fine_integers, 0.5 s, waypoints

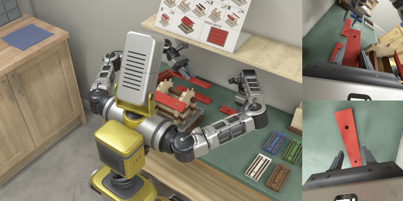R 540 -233 46, 0 0 -100, 100 0 0, 56. L 520 53 140, -14 -86 -49, -96 -1 29, 45. Base. Camera -650 -665 1198, 57 48 -66, 62 -79 -4
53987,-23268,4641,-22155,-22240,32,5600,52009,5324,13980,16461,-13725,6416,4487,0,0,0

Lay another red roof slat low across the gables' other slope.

53991,-23269,4625,-22177,-22279,-1,5600,44622,5237,18160,16571,-12286,4268,3488,-42,9,-6
